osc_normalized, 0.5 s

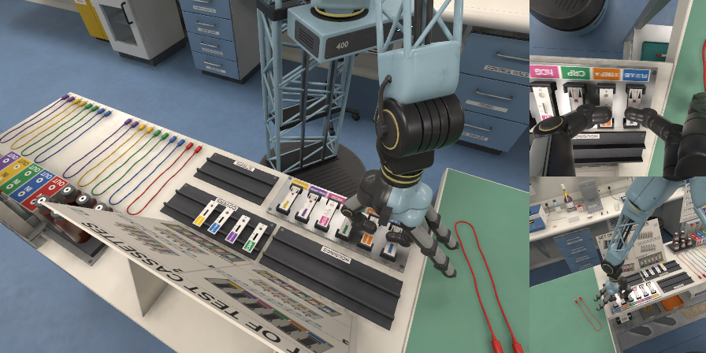R 619 -229 23, 6 3 -100, 80 60 7, 18, tips 0 -21 155, 30 122 159, 0 20 160, -30 125 157. Camera 818 -537 565, -62 22 -75, 40 92 -5

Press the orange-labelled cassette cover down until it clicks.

[-0.006, -0.008, 0.120, 0.000, 0.000, 0.000, 0.67, 0.000, -0.012, 0.013, 0.000, 0.000, 0.000, 0.000, 0.000, 0.000, 0.000, 0.000, 0.000]
